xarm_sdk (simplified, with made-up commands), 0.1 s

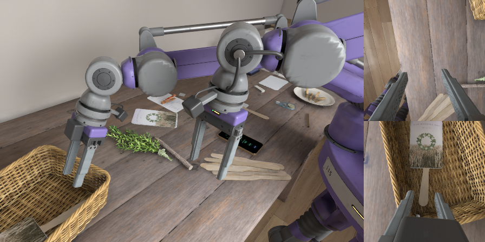R 766 28 132, 30 27 -92, 67 -74 0, 38. L 479 64 218, 5 5 -100, 68 -73 0, 61. Camera 590 439 576, -10 -82 -56, -99 5 10
right.set_servo_cartesian([766.3, 28.1, 131.5, 180.0, -23.7, 42.3])
right.set_gripper_position(402)
left.set_servo_cartesian([479.3, 64.4, 218.3, -179.9, -4.4, 43.1])
left.set_gripper_position(648)

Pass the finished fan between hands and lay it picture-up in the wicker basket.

right.set_servo_cartesian([740.7, 24.0, 173.5, 180.0, -23.7, 42.3])
right.set_gripper_position(594)
left.set_servo_cartesian([479.2, 64.5, 218.5, -179.9, -4.4, 43.1])
